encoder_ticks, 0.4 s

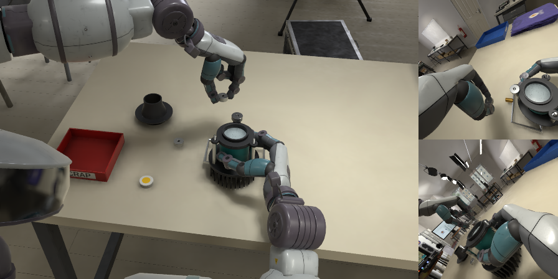R joints 33 13 14 130 -137 51 -117, 694 -242 70, 57 80 -20, 82 -58 2, 58, tips 26 18 153, 31 95 154, 6 96 154. L joints 134 14 -95 81 92 -52 11, 814 -205 133, -1 0 -100, -53 85 1, 8, tips 21 -38 153, 24 -77 155, 9 -56 80. Torso joints 291. Base. Camera -39 -234 746, 75 5 -66, 7 -100 0
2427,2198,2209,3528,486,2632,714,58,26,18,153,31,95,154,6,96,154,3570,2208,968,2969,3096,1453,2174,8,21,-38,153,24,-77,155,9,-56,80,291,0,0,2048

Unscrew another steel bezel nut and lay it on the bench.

2426,2196,2206,3519,483,2637,716,43,25,60,142,29,69,148,6,82,150,3463,2193,1007,2857,3194,1452,1842,0,23,-47,151,25,-68,153,9,-56,80,291,0,0,2048
